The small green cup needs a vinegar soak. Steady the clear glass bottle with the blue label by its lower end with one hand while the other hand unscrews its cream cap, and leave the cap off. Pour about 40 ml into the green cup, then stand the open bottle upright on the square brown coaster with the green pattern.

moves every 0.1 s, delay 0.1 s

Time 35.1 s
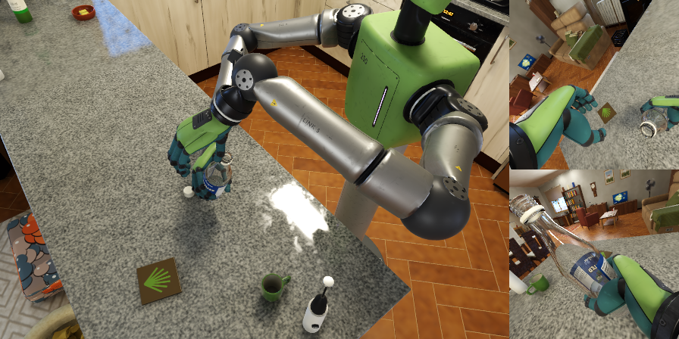C550 R477693390543560433420491441029t516524622i520568623m504567623r487575620l472584610e491655523 L473630368500600501599500517047t515484624i521423625m504423625r487422621l472419610e565608325

R509499448508499508500t506540485m500496499l500498500e495502446 L504488494499497500500
R509499449508499509500e498498445 L502496498
R509501452510499510500e501494445
R509504457511499511500t506540485l500497500e503491447
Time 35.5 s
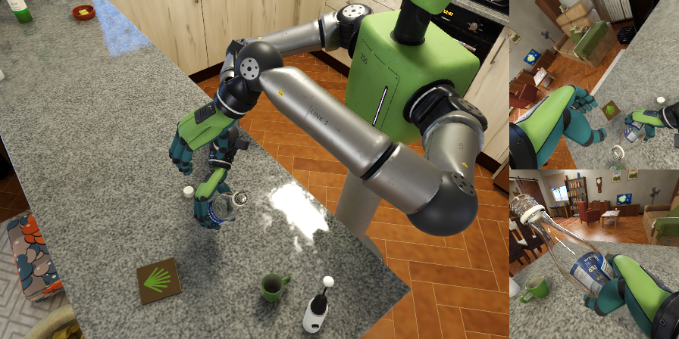C550 R482694368536573442423489438029t517524622i520569623m504567624r487575620l472584609e488656500 L475626366500600500598500521047t515484624i521423625m504423625r487422621l472419610e566605325

R506507470511499512500e504491458
R504511485512500513500e504492471 L500500500
R501513496512500514500l500496500e503493480
R500513499512500514500e503492482
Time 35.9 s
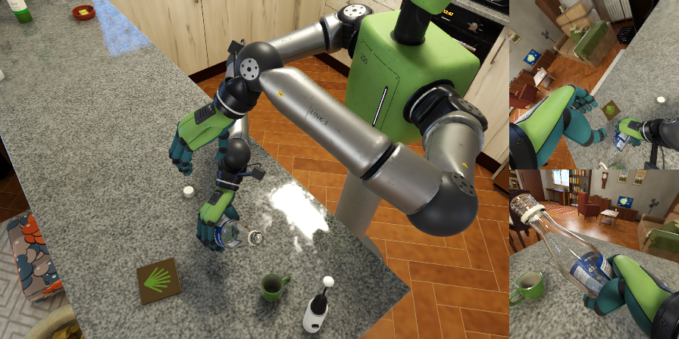C550 R484699358522587456426486434029t518523622i520569623m504567624r487575620l472583609e490653482 L475626366500600500598500521047t515484624i521423625m504423625r487422621l472419610e566605325

R498512501512501513500e503492484
R497509503512501513500l501496501e503491486
R495506505511500512500e502490489
R494504506509500510500e501491491
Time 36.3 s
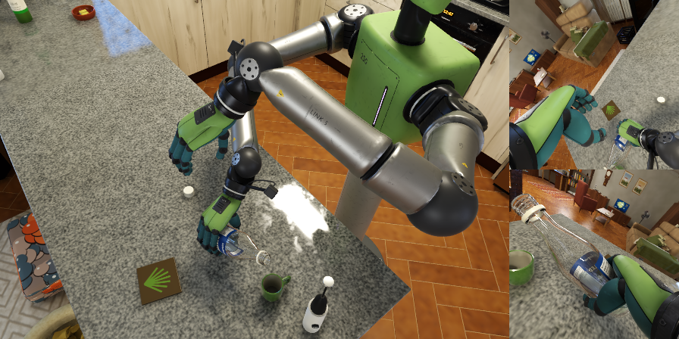C550 R482705359504596472429483432029t518523622i520568623m504567624r487574620l472582609e492650475 L475626366500600500598500521047t515484624i521423625m504423625r487422621l472419610e566605325

R495502505507500507500m500497499l500497500e501492494
R497501503505500505500e501494495
R498500502503500503500
hold
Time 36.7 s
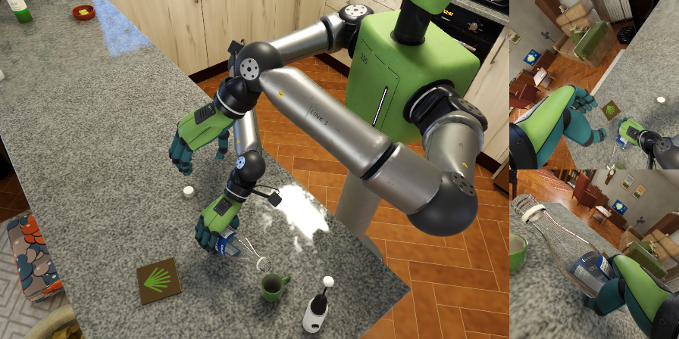C550 R480706361494598481430482430029t519523622i520568623m504567624r487574620l472582609e492647472 L475626366500600500598500521047t515484624i521423625m504423625r487422621l472419610e566605325

hold
hold
hold
hold
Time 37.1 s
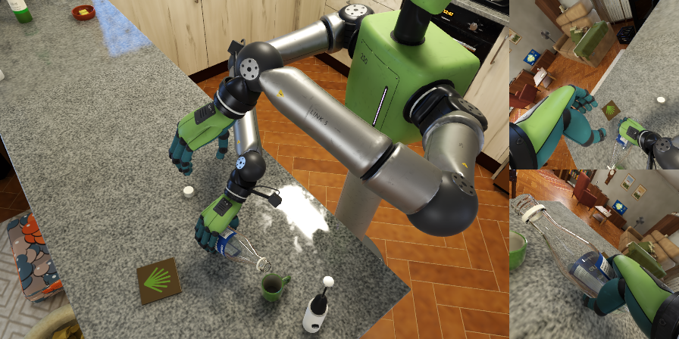C550 R479706361493598482431482430029t519523622i520568623m504567624r487574620l472582609e492646472 L475626366500600500598500521047t515484624i521423625m504423625r487422621l472419610e566605325

hold
L501499500
hold
Rl501496500
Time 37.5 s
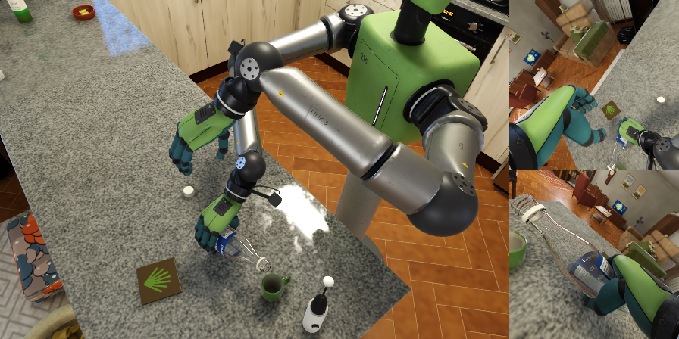C550 R479706361493598482431482430029t519523622i520568623m504567624r487574620l472582609e492646472 L475626366500600500598500521047t515484624i521423625m504423625r487422621l472419610e566605325

hold
R500499501
R501503502502500501500
R502509503505500503500
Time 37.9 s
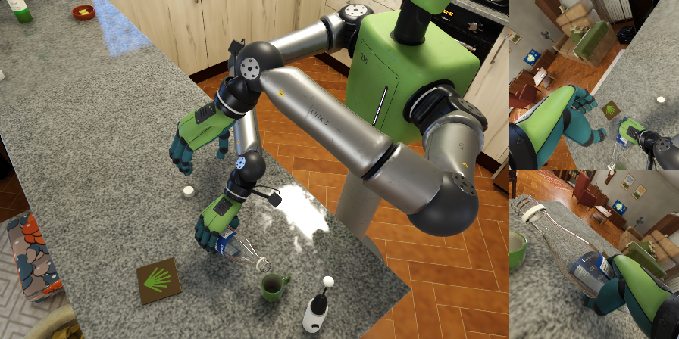C550 R479707361493598482431482430029t519523622i520568623m504567624r487574620l472581609e492647472 L475626366500600500598500521047t515484624i521423625m504423625r487422621l472419610e566605325

R501508503507500506500
R499502502508500508500
R498495502507500508500e504502492
R499491502507500508500e503507495
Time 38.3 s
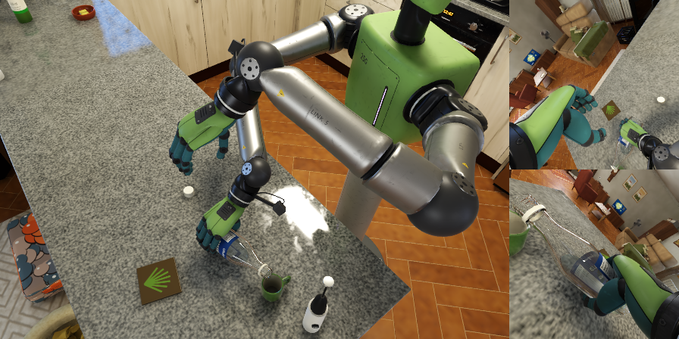C550 R479709363483598492432483428030t519523622i520568623m504567624r487574620l472581609e493646469 L475626366500600500598500521047t515484624i521423625m504423625r487422621l472419610e566605325

R499490502507500507500e503505494
R500489501506500506500e503501494
R500491501504500504500t502544481i500476493m500491497r501495500l500495501e502501496
R500493500503500503500e502502497
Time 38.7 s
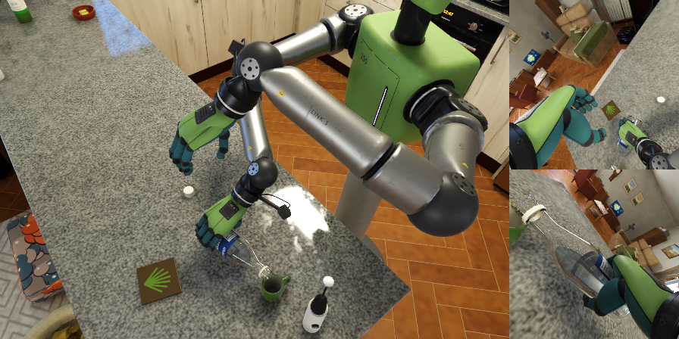C550 R478706364474596501434483427029t519523622i520568623m504567624r487574620l472581609e495648466 L475626366500600500598500521047t515484624i521423625m504423625r487422621l472419610e566605325

hold
Rr500495499l501496500
hold
hold
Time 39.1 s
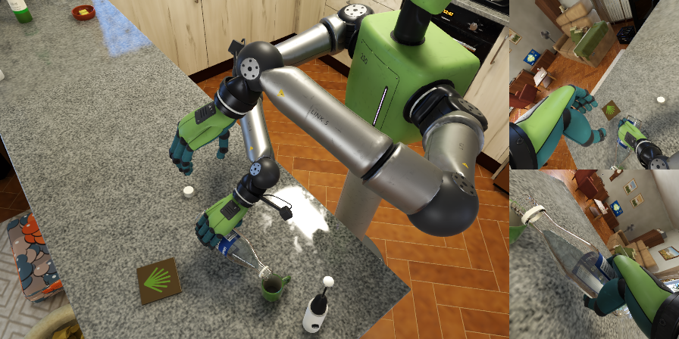C550 R478705364472596503434483426028t517523622i520568623m504566624r488573621l472582609e495649465 L475626366500600500598500521047t515484624i521423625m504423625r487422621l472419610e566605325

hold
hold
R500497500500500501500
R500496500e501504500
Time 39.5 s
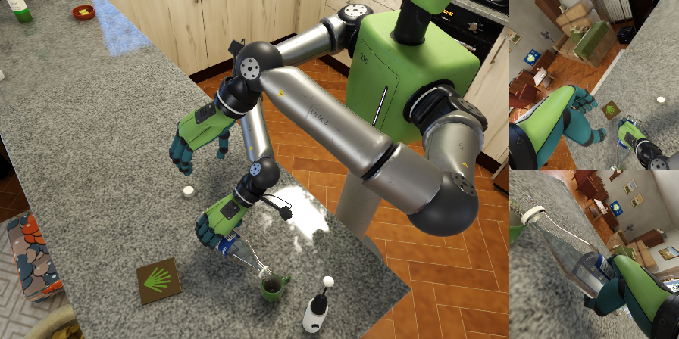C550 R478705364471596503434483426028t517523622i520568623m504566624r488573621l472582609e495649465 L475626366500600500598500521047t515484624i521423625m504423625r487422621l472419610e566605325

R501496500e501505500
hold
R500498500500500500500
hold
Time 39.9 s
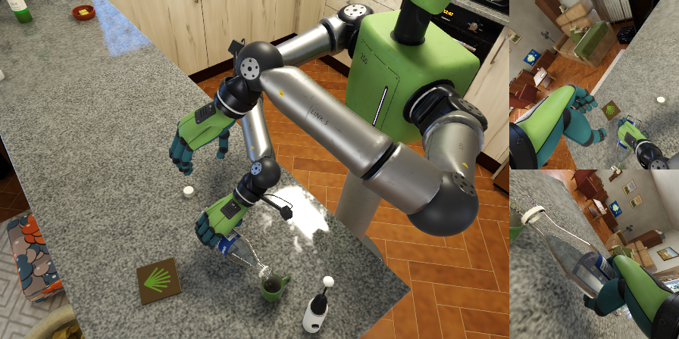C550 R478704364470595504435482426028t517523622i520568623m504566624r488573621l472582609e496650465 L475626366500600500598500521047t515484624i521423625m504423625r487422621l472419610e566605325

hold
hold
R501497500501500500500
R501496500501500501500e502504499
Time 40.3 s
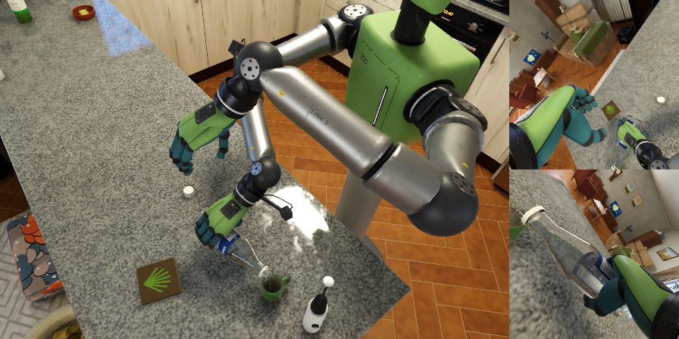C550 R478704364470595504435482426028t517523622i520568623m504566624r488573621l472582609e496650465 L475626366500600500598500521047t515484624i521423625m504423625r487422621l472419610e566605325

hold
hold
hold
hold
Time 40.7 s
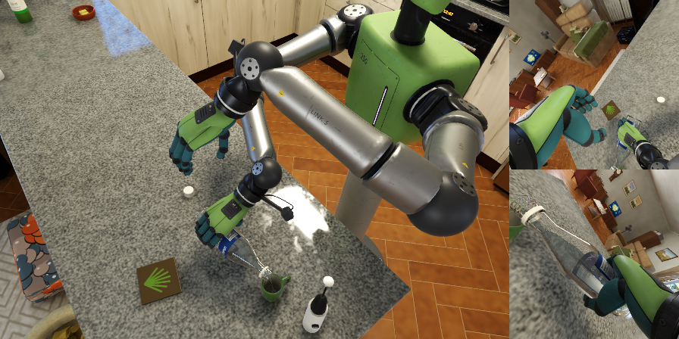C550 R478703364469595505435482426028t517523622i520568623m504566624r488573621l472582609e496651465 L475626366500600500598500521047t515484624i521423625m504423625r487422621l472419610e566605325

hold
R500497500500500500500e501503500
Re501506500
hold
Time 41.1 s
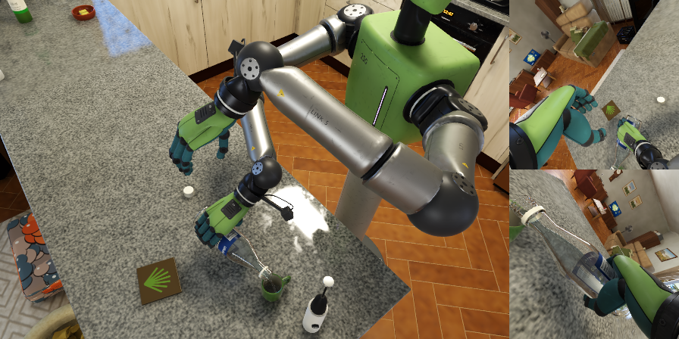C550 R478703364469595505435482426028t517523622i520568623m504566624r488573621l472582609e496652465 L475626366500600500598500521047t515484624i521423625m504423625r487422621l472419610e566605325

hold
hold
hold
R501498500500500500500
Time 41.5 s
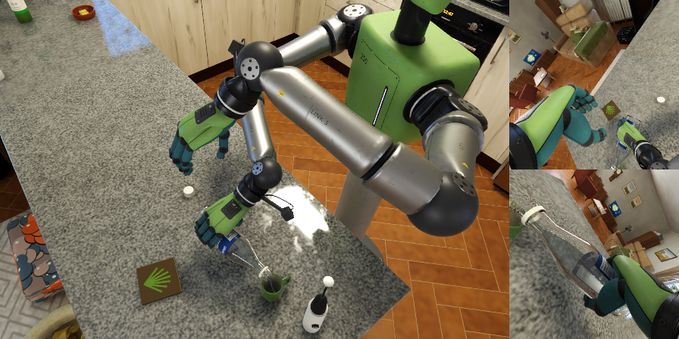C550 R478703364468595505435482426028t517523622i520568623m504566624r488573621l472582609e496653465 L475626366500600500598500521047t515484624i521423625m504423625r487422621l472419610e566605325

hold
hold
hold
hold
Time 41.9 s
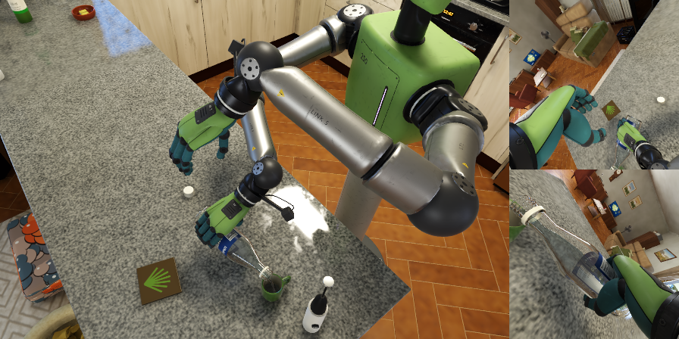C550 R478703364468595506435482426028t517523622i520568623m504566624r488573621l472582609e496653465 L475626366500600500598500521047t515484624i521423625m504423625r487422621l472419610e566605325

R500498500
R500497500501500500500
hold
hold
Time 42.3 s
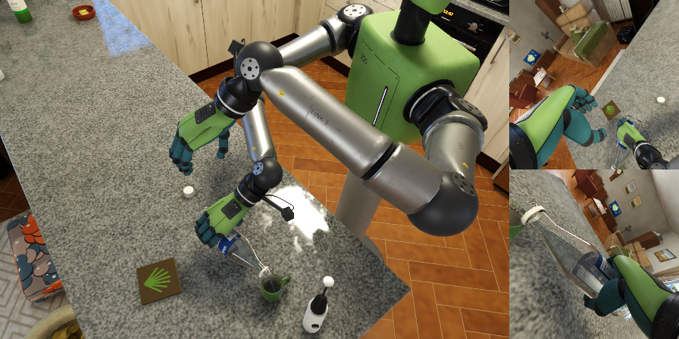C550 R478702364468594507435483426028t517523622i520568623m504566624r488573621l472582609e496652465 L475626366500600500598500521047t515484624i521423625m504423625r487422621l472419610e566605325

hold
hold
hold
hold
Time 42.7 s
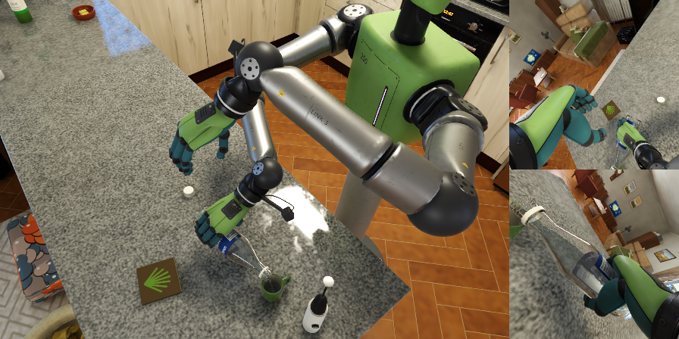C550 R478702364468594507435483426028t517523622i520568623m504566624r488573621l472582609e497652465 L475626366500600500598500521047t515484624i521423625m504423625r487422621l472419610e566605325

hold
hold
hold
hold
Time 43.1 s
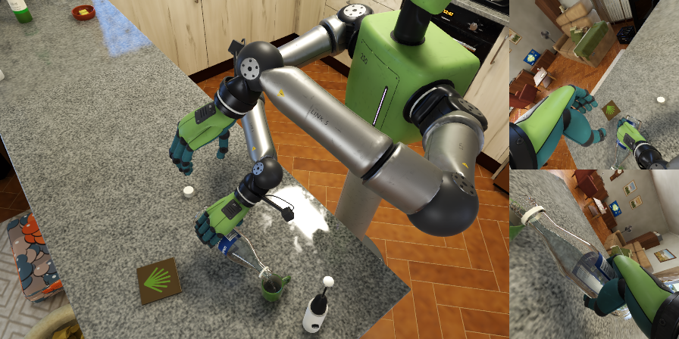C550 R478702364468594507435483426028t517523622i520568623m504566624r488573621l472582609e497652464 L475626366500600500598500521047t515484624i521423625m504423625r487422621l472419610e566605325

hold
hold
hold
hold
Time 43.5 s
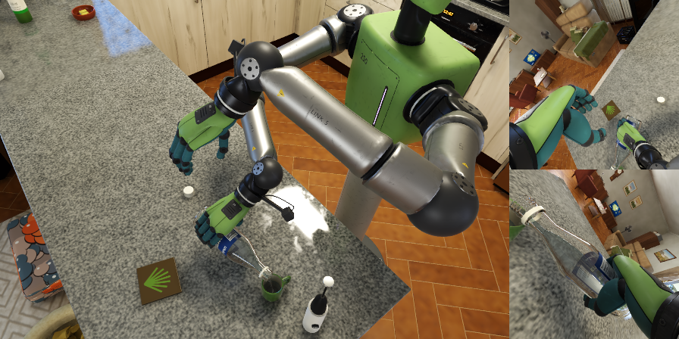C550 R478702364468594507435483426028t517523622i520568623m504566624r488573621l472582609e497652464 L475626366500600500598500521047t515484624i521423625m504423625r487422621l472419610e566605325

hold
hold
hold
hold
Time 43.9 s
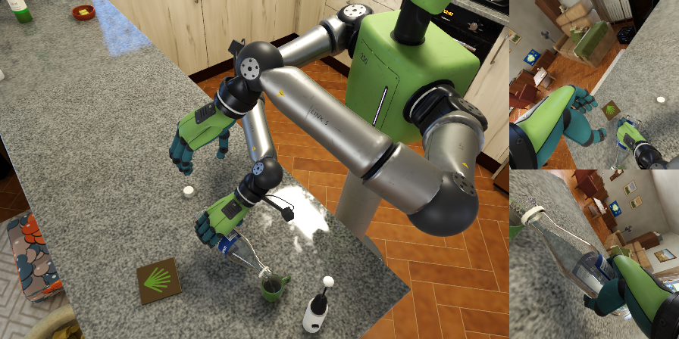C550 R478702364468594507435483426028t517523622i520568623m504566624r488573621l472582609e497652464 L475626366500600500598500521047t515484624i521423625m504423625r487422621l472419610e566605325

R501498500
hold
R500498500
R500498500
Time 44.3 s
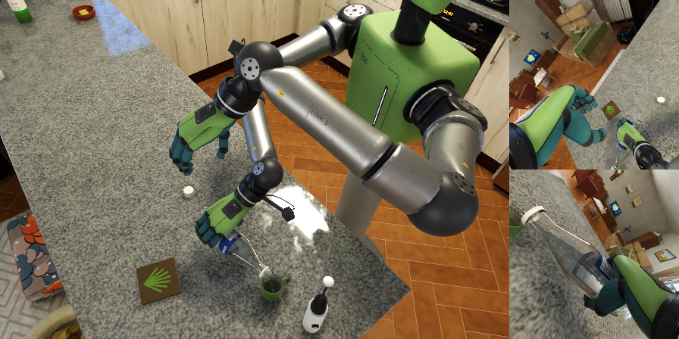C550 R478702364468594507435483426028t517523622i520568623m504566624r488573621l472582609e497652464 L475626366500600500598500521047t515484624i521423625m504423625r487422621l472419610e566605325

hold
hold
hold
R500498500500500500500
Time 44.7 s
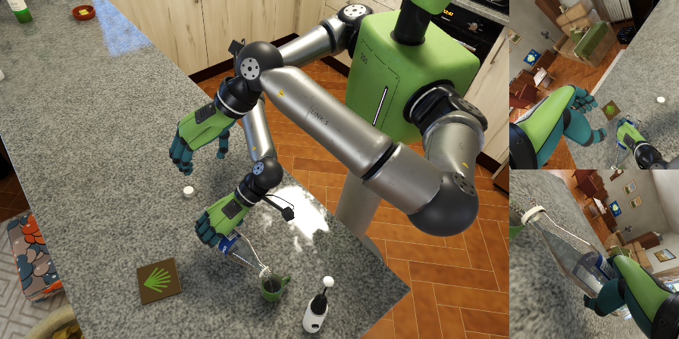C550 R478702364468594507435483426028t517523622i520568623m504566624r488573621l472582609e497652465 L475626366500600500598500521047t515484624i521423625m504423625r487422621l472419610e566605325

hold
hold
hold
hold
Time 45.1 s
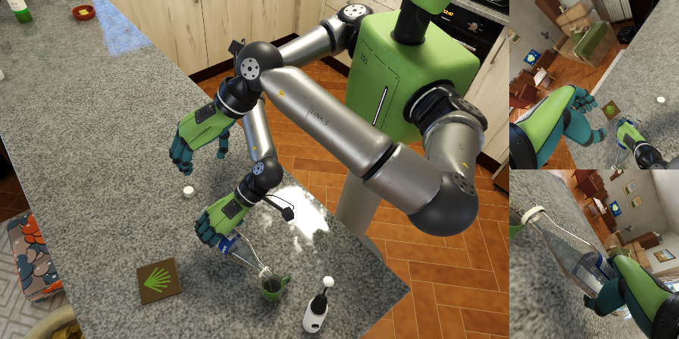C550 R478702364467594507435483426028t517523622i520568623m504566624r488573621l472582609e497652464 L475626366500600500598500521047t515484624i521423625m504423625r487422621l472419610e566605325

R501499500
R501505500496500496500
R501512500493500492500
R500515501491500490500
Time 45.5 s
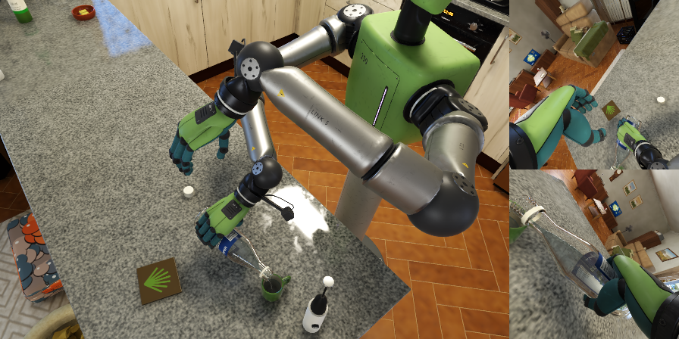C550 R478704364471596504434483426028t517523622i520568623m504566624r488573621l472582609e496653465 L475626366500600500598500521047t515484624i521423625m504423625r487422621l472419610e566605325

R501512499491500490500
R503508498490500490500
R504504497489500489500
R504499497490500489500
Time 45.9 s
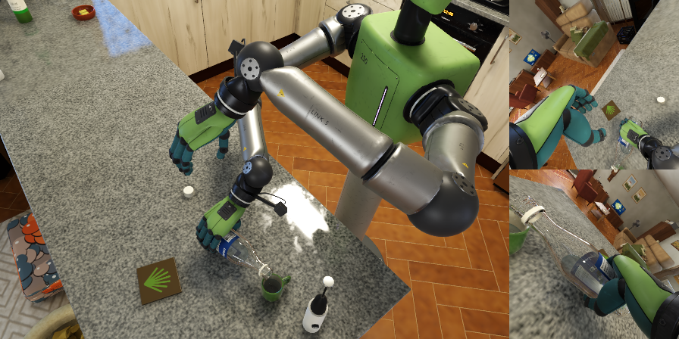C550 R479709362485598490432483429028t517523622i520568623m504566624r488573621l472582609e496660470 L475626366500600500598500521047t515484624i521423625m504423625r487422621l472419610e566605325

R504496497492500491500
R504495497494500493500
R503496498495500495500
R501497499497500497500
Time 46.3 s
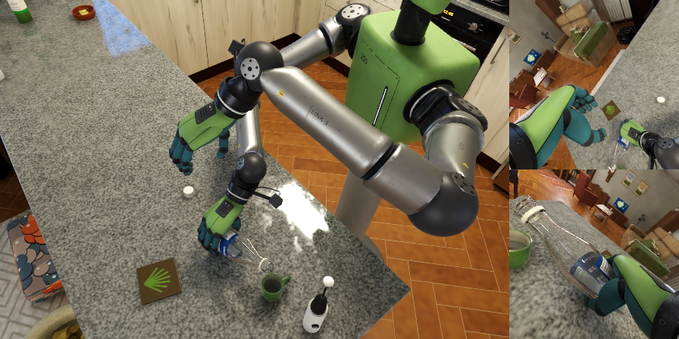C550 R481708361498598480430484431028t517523622i520568623m504566624r488573621l472582609e496663474 L475626366500600500598500521047t515484624i521423625m504423625r487422621l472419610e566605325

hold
hold
hold
hold
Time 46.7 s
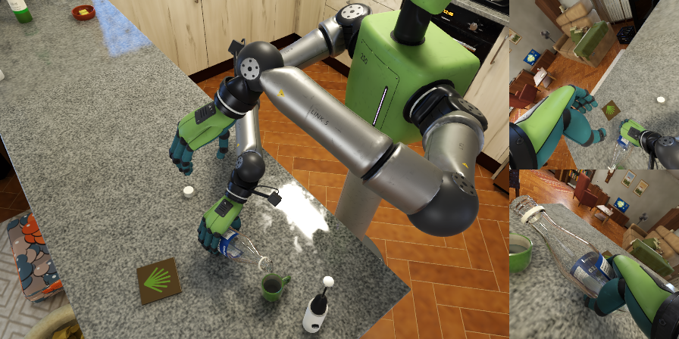C550 R482708360499598478429484431028t517523622i520568623m504566624r488573621l472582609e496664475 L475626366500600500598500521047t515484624i521423625m504423625r487422621l472419610e566605325

hold
hold
hold
hold
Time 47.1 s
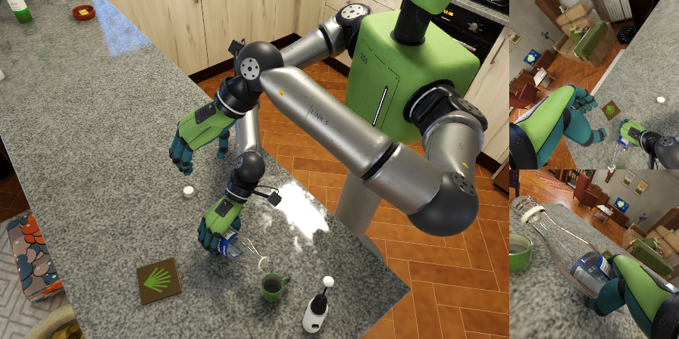C550 R482708360499598478429484431028t517523622i520568623m504566624r488573621l472582609e496664475 L475626366500600500598500521047t515484624i521423625m504423625r487422621l472419610e566605325

hold
hold
hold
R501496500498500497500
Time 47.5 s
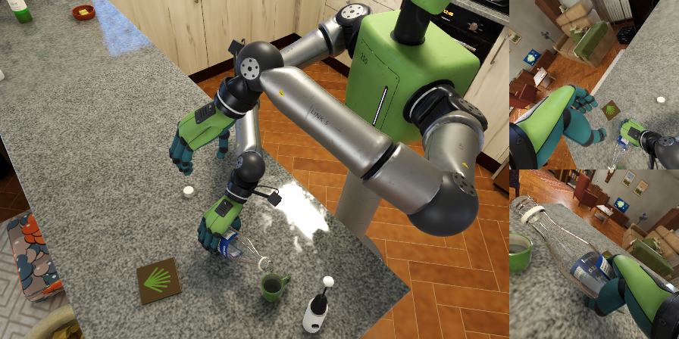C550 R482708360499598478429484431028t517523622i520568623m504566624r488573621l472582609e496664475 L475626366500600500598500521047t515484624i521423625m504423625r487422621l472419610e566605325

R501493500495500494500e498499506
R501490499492500492500e497501509
R501488499491500490500e498504511
R502488499489500488500e499507512
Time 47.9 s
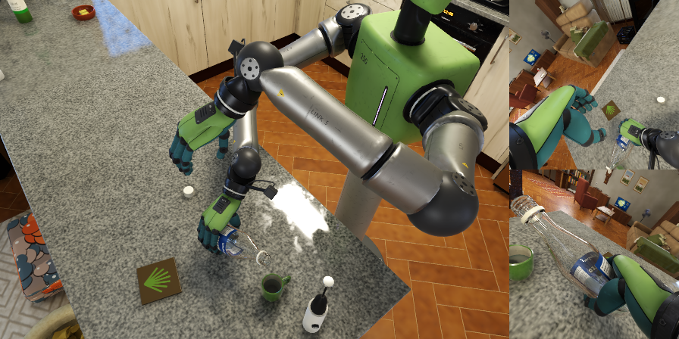C550 R482705360508595470428485432028t517523622i520568623m504566624r488573621l472582609e495664477 L475626366500600500598500521047t515484624i521423625m504423625r487422621l472419610e566605325

R502487498488500487500e500508512
R502487499488500487500e500508511
R501486498488500487500
R496488497487502488500
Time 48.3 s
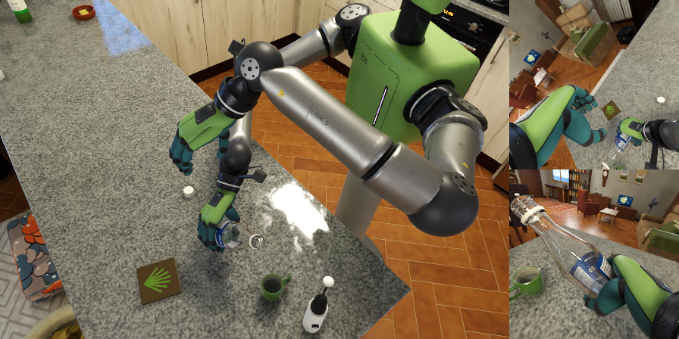C550 R484700358526585454425488435028t517523622i519568623m504566624r487573621l472582609e495668482 L475626366500600500598500521047t515484624i521423625m504423625r487422621l472419610e566605325

R490489495487505489500
R483492492488508491500
R477493489488511493500
R473495489489513494500
